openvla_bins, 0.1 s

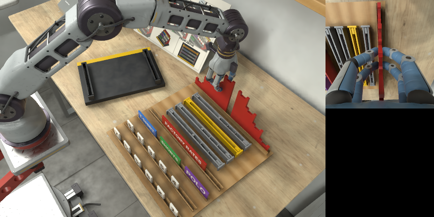R 203 -88 1034, 0 60 80, 81 -47 35, 1, tips 18 -7 146, 18 10 146, -18 10 146, -18 -7 146. Base. Camera 900, 0 -60 -80

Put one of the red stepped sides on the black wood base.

121 122 122 128 128 129 0 128 128 128 128 128 128 128 128 128 128 128 128 128 128 128
